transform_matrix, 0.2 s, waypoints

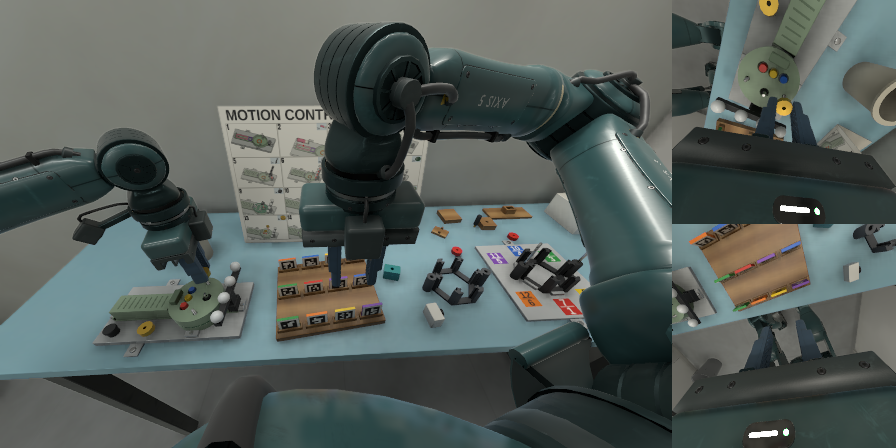R 274 -107 177, 0 0 -100, -28 -96 0, 33. L 433 117 86, 0 0 -100, 100 -1 0, 20. Base. Head -19 40. Camera 110 -27 413, 72 -25 -64, -32 -95 0
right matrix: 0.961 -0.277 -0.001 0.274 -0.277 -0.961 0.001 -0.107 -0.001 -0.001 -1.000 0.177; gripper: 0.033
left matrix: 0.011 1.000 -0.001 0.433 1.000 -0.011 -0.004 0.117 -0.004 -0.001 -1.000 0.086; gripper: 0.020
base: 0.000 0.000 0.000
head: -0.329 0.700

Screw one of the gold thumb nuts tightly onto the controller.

right matrix: 0.958 -0.287 0.007 0.274 -0.287 -0.958 -0.004 -0.107 0.008 0.002 -1.000 0.177
left matrix: 0.011 1.000 -0.001 0.433 1.000 -0.011 -0.004 0.117 -0.004 -0.001 -1.000 0.082; gripper: 0.013
head: -0.320 0.700
